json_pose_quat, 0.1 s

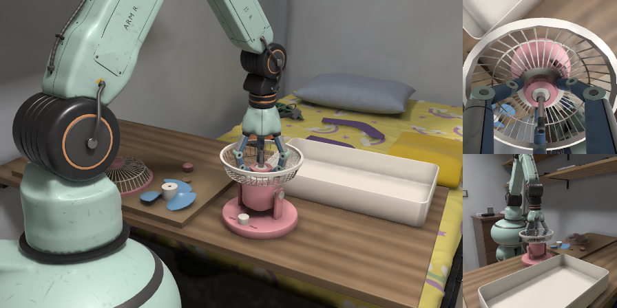R 346 -283 143, 1 0 -100, -100 -3 -1, 59, tips 0 -37 147, 32 19 146, -32 18 146. Base. Camera -675 -297 628, 91 7 -41, 8 -100 0
{"arm": {"position": [0.346, -0.283, 0.143], "rotation": [0.001, -0.718, 0.696, -0.004], "gripper": 0.059, "thumb": [0.000, -0.037, 0.147], "index": [0.032, 0.019, 0.146], "middle": [-0.032, 0.018, 0.146]}, "base": [0.000, 0.000, 0.000]}

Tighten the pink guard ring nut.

{"arm": {"position": [0.346, -0.283, 0.151], "rotation": [0.001, -0.719, 0.695, -0.004], "index": [0.033, 0.020, 0.147], "middle": [-0.032, 0.019, 0.147]}}
